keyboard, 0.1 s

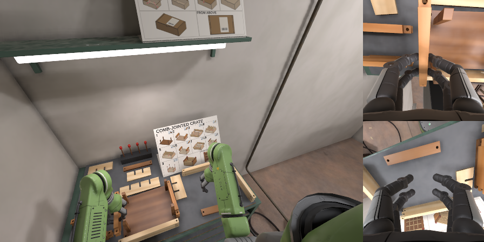R 150 698 381, 0 100 0, -100 0 -3, 39, tips 18 -28 147, 18 28 147, -18 28 147, -18 -28 147. L -282 708 256, 0 100 0, 94 0 33, 12, tips 18 13 146, 18 -14 146, -18 -14 146, -18 14 146. Base. Head -18 37. Camera 821, 0 60 80, 100 0 0

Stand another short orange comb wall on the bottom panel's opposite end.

L> d3 f3 w1 x11
